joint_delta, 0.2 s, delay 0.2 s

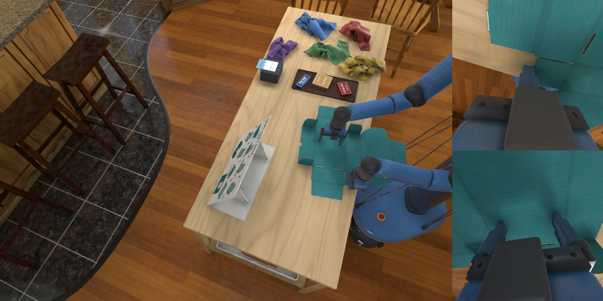R joints -23 18 71 0 -89 -68, 504 -37 15, 0 0 -100, 100 1 0, 90. L joints -2 -7 102 0 -95 3, 390 202 21, 0 0 -100, 2 -100 0, 0. Torso joints 670. Base. Camera 769 807 1296, 17 -47 -87, -97 -22 -7

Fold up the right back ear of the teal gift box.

R501500482502520499501 L472505484499508528500 T499 B500500501
